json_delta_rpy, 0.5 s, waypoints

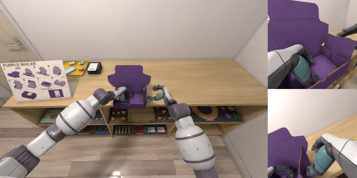R 623 -130 111, 45 70 -55, 87 -49 9, 69, tips 21 14 153, 29 103 155, 6 103 155. L 630 40 27, 0 -50 -87, -97 21 -12, 44, tips 23 -26 153, 30 -91 155, 6 -90 154. Base. Head 0 48. Camera 123 0 712, 67 0 -74, 0 -100 0

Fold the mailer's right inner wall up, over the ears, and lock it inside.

{"right": {"position": {"x": 11.9, "y": 58.3, "z": -3.2}, "rotation": {"roll": -13.4, "pitch": 2.6, "yaw": 10.1}, "grip": 0.16, "thumb": {"thumb_x": 2.6, "thumb_y": 31.3, "thumb_z": -4.0}, "index": {"index_x": 0.0, "index_y": -22.4, "index_z": -2.8}, "middle": {"middle_x": 0.0, "middle_y": -14.7, "middle_z": -1.9}}, "left": {"position": {"x": -1.0, "y": -1.2, "z": -19.1}, "rotation": {"roll": 0.0, "pitch": 0.0, "yaw": 0.4}, "grip": 0.41, "thumb": {"thumb_x": -7.9, "thumb_y": 4.9, "thumb_z": 0.0}, "index": {"index_x": 0.0, "index_y": -0.2, "index_z": 0.0}, "middle": {"middle_x": -1.3, "middle_y": 0.9, "middle_z": 0.8}}}
